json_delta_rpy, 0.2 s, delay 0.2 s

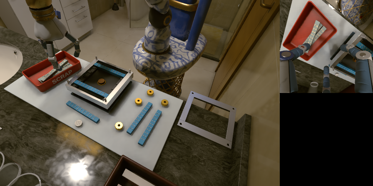R 543 -88 115, 1 0 -100, -26 97 0, 87, tips 0 -56 147, 43 25 147, -42 24 147. Camera 722 414 481, -51 -39 -77, -65 76 4

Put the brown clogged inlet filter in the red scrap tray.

{"arm": {"position": {"x": -6.7, "y": 19.1, "z": -0.2}, "rotation": {"roll": 0.1, "pitch": 0.2, "yaw": -0.6}, "grip": 0.38, "thumb": {"thumb_x": 0.0, "thumb_y": 6.0, "thumb_z": -1.9}, "index": {"index_x": -8.1, "index_y": -4.2, "index_z": -7.1}, "middle": {"middle_x": 7.2, "middle_y": -4.3, "middle_z": -5.9}}}
